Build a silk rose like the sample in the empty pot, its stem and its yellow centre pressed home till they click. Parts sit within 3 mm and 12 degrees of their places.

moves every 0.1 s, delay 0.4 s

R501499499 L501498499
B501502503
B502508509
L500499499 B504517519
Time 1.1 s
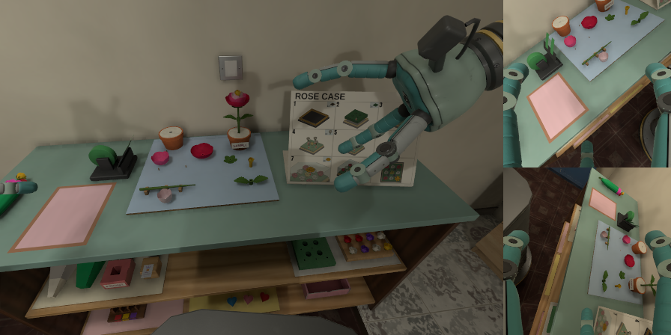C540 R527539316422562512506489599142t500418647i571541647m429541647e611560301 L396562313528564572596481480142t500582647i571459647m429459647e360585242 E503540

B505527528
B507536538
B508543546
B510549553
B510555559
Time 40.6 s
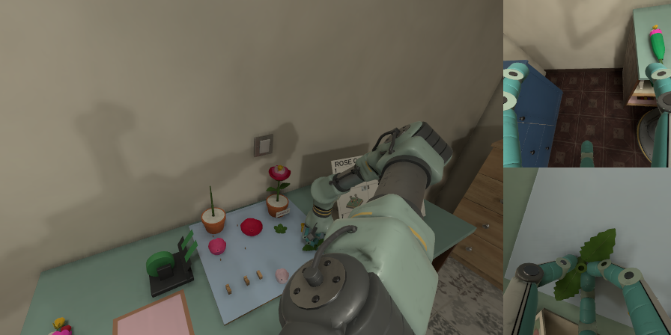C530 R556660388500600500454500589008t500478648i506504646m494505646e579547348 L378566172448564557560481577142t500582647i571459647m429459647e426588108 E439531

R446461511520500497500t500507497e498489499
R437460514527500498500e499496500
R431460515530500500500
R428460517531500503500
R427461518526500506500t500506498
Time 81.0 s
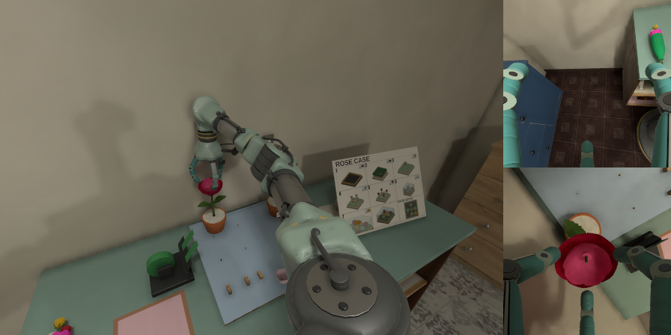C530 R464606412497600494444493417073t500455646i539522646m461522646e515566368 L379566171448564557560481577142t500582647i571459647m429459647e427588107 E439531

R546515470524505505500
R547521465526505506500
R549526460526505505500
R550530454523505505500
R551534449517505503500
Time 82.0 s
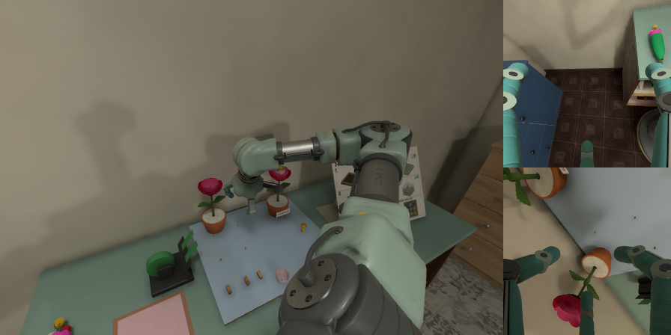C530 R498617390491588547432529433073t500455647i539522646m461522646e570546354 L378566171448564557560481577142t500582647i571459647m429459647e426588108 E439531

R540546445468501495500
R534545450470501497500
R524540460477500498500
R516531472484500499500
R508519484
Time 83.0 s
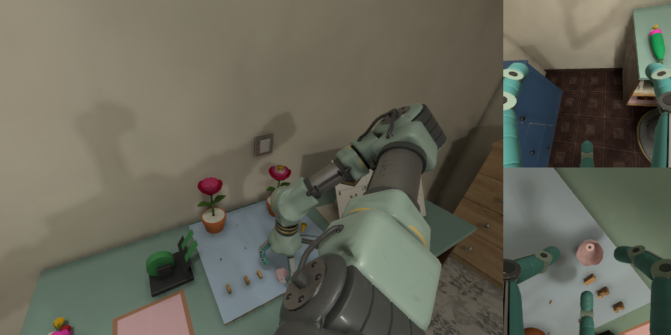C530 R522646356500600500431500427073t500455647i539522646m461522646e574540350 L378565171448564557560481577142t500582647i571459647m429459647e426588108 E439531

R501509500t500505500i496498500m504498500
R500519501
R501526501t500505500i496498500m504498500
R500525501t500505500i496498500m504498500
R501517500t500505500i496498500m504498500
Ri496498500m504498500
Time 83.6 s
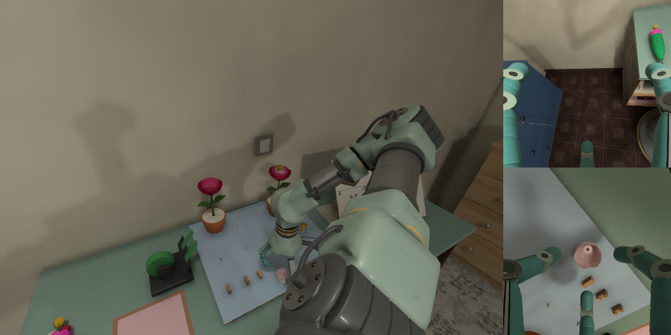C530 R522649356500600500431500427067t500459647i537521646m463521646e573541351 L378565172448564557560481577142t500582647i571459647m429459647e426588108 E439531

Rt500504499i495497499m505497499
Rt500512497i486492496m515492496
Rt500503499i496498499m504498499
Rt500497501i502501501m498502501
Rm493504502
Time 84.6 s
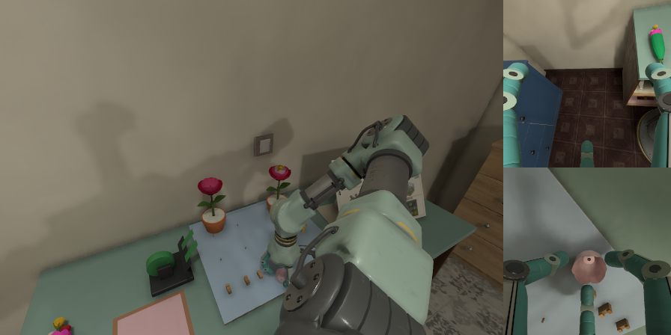C530 R522655356500600500431500427052t500466646i529517646m470517646e571546353 L378565171448564557560481577142t500582647i571459647m429459647e426588108 E439531

Rt500505500i496498500m504498500
Ri496498500m503498500
Rm503498500
Rt500502499
Rt500504499i495497498m505497499
R501495500m505497498
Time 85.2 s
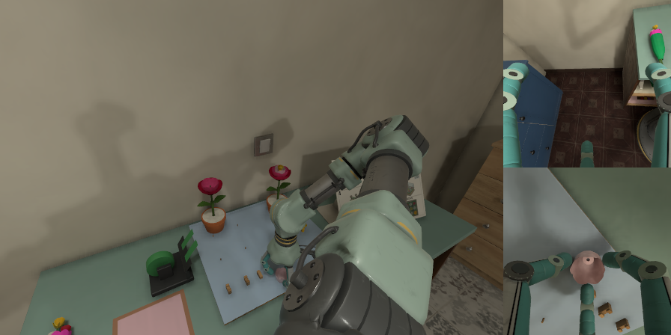C530 R522655356500600500431500427041t500473646i525514646m474515646e571546354 L378565171448564557560481577142t500582647i571459647m429459647e426588108 E439531

R501489500t500504499i494497498e505496496
R496479504502499500500
R488470510506496500500
R478461519513491500500i496497499
R468454526520486501500
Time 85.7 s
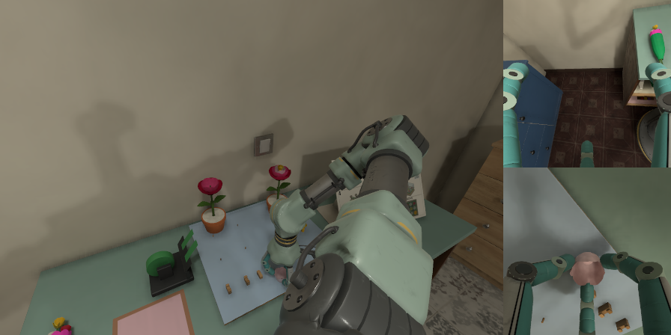C530 R522655356500600500431500427036t500475646i522513646m476514646e572545353 L378565171448564557560481577142t500582647i571459647m429459647e426588108 E439531

R461449532526482501500
R457447536530479502500
R456447538529477501500
R455448540526477501500
R454449541520478499500
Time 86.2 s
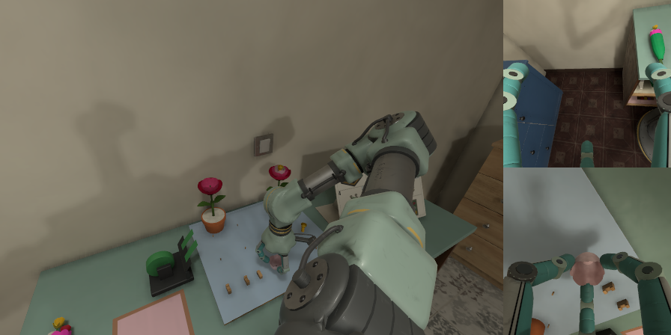C530 R515642363499599514439510421036t500475646i522513646m476513646e573543352 L378565171448564557560481577142t500582647i571459647m429459647e426588108 E439531

R454449542513480498500
R454451543504484497500
R454452543495489497500
R455455541487493497500e453545525
R457459539481496496500e439547526
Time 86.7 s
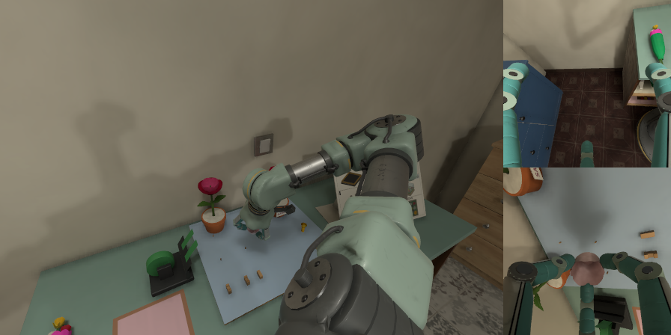C530 R497622379489589544464538415036t500475646i522513646m476514646e569547355 L378565171448564557560481577142t500582647i571459647m429459647e426588108 E439531

R459463537478498495500e423538526
R459467536477498494500
R460472534479498493500
R461480533481499493500
R465489531484499493500
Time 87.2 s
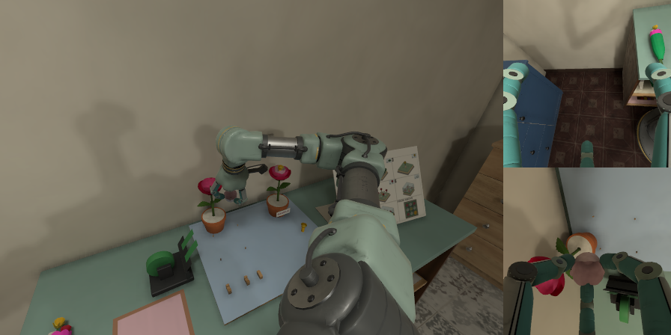C530 R479605395489594533476530408036t500475646i522513646m476514646e551563364 L378565171448564557560481577142t500582647i571459647m429459647e426588108 E439531

R474501524488500494500e433489501
R484511515492500496500
R493513508i495498498
R498510504
R500505502500500499500
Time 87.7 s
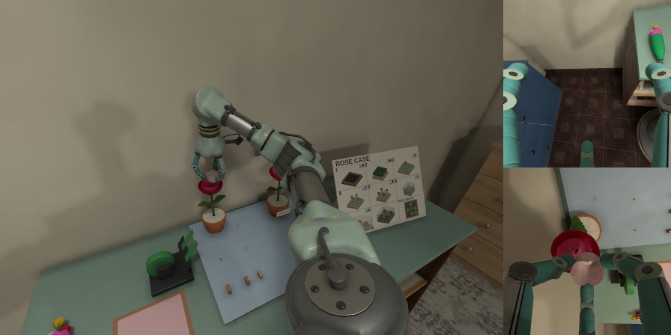C530 R464597408497600505479505402036t500475646i522513646m476513646e518564368 L378565171448564556560481577142t500582647i571459647m429459647e427588107 E439531

hold
hold
R501499499500500500500
hold
hold
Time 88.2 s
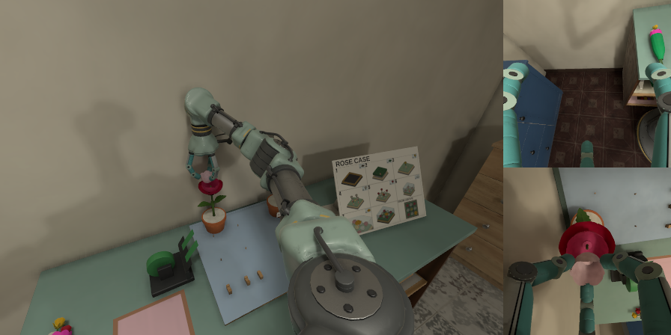C530 R461601411500600500479500402036t500475646i522513646m476513646e512564368 L379565171448564557560481577142t500582647i571459647m429459647e427588107 E439531

hold
hold
R505501500500500504500
R508503501499500508500
R510505501499501510500
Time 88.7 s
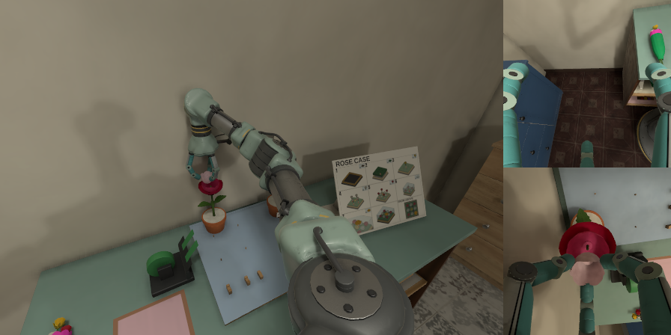C530 R461602411500600500479500402036t500475646i522513646m476513646e513564368 L379565171448564557560481577142t500582647i571459647m429459647e427588107 E439531

R509506501499500509500
R506507501500500506500
R503507500m505499499
R502507500
R501506499
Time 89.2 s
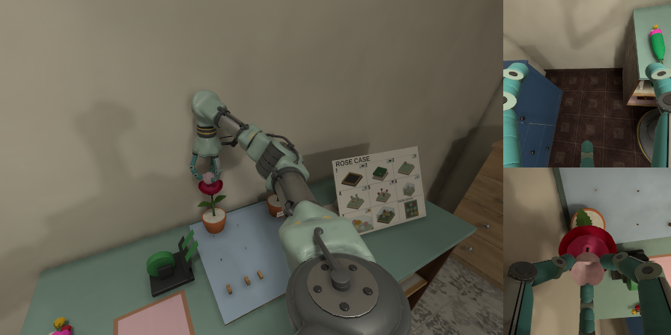C530 R463603412492600499479497402036t500475646i522513646m476513646e519566368 L379565171448564557560481577142t500582647i571459647m429459647e427588107 E439531

hold
Rt500502499i497498499m504498499
hold
hold
Rt500501500i498499500m502499500
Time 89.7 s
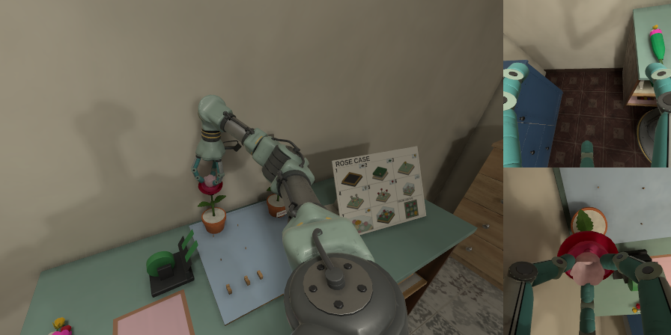C530 R464606412489599499479497402036t500475646i522513646m476514646e521568368 L378565171448564557560481577142t500582647i571459647m429459647e427588107 E439531

Rt500501500i499500500m500501500
Rt500499500i501501500m499501500
Rt500497500i502501500m498501500
Rt500496500i504502500m497502500
Rt500494500i505502500m495502500
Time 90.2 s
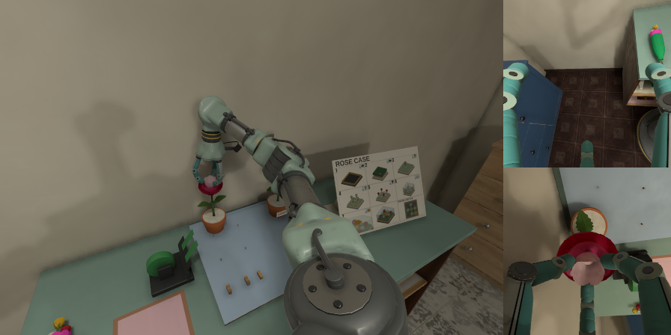C530 R464607412489599499479497402037t500475646i523514647m476514647e521569368 L379565171448564557560481577142t500582647i571459647m429459647e427588107 E439531

Rt500495500m497501500
Rt500496500
hold
hold
R501493499
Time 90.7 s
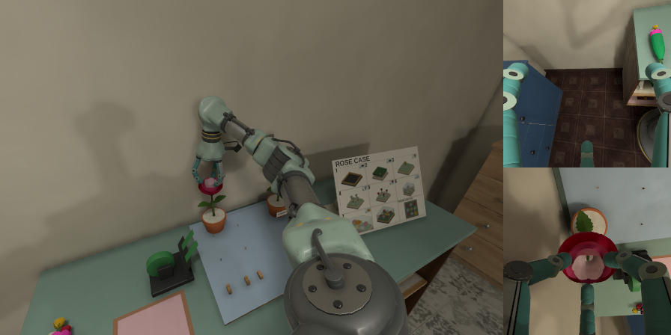C530 R464607412489599499479497402048t500469646i527516647m471517647e521569368 L379565171448564557560481577142t500582647i571459647m429459647e427588107 E439531

R501484499
R511481498502502501500
R529486496506505501500
R549497495513510501500
R565508493520515502500
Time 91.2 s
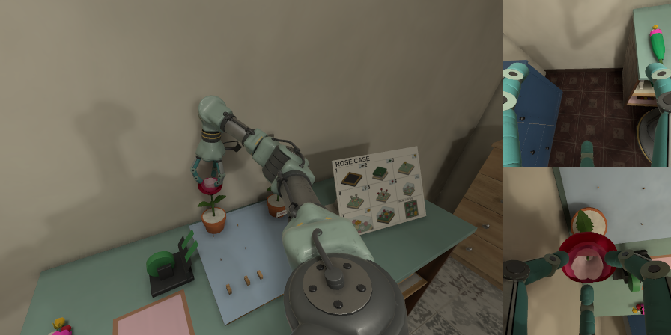C530 R464605412489599499479497402050t500467646i528516647m471517647e521568368 L379565171448564557560481577142t500582647i571459647m429459647e427588107 E439531

R573515491525518503500
R575519490528520503500
R574521489527521503500
R571523489522521503500
R571525489515522504500e548445466
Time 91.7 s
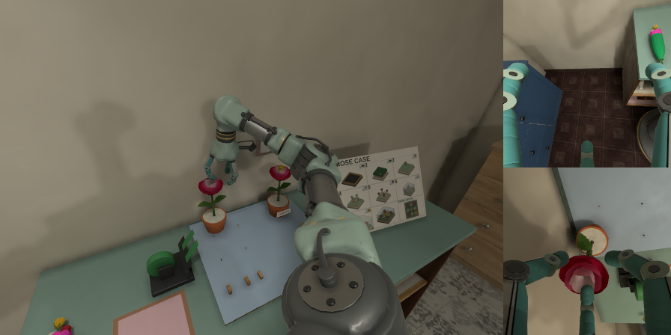C530 R481605411489598519465514407050t500467646i528516647m471517647e547565365 L379565171448564557560481577142t500582647i571459647m429459647e427588107 E439531

R571528491506523505500e536458470
R573530493497523505500e527469475
R574532495488523505500e518477481
R573535496480523504500e511487488
R570538497473522505500e505500496
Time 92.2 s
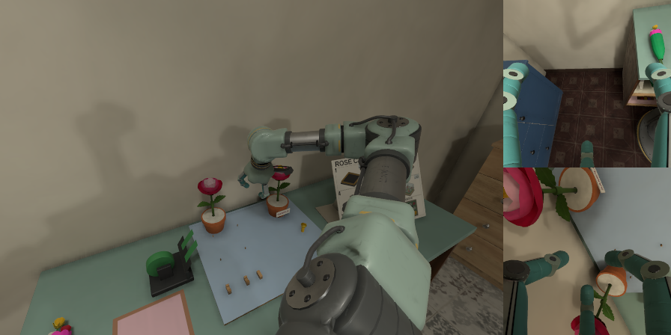C530 R509614409496588548440536429050t500467646i528516647m471517647e573543352 L378566172448564557560481577142t500582647i571459647m429459647e426588108 E439531

R564542498471521505500
R556547499471518505500
R543547499475515504500
R529542499482511503500
R516531499
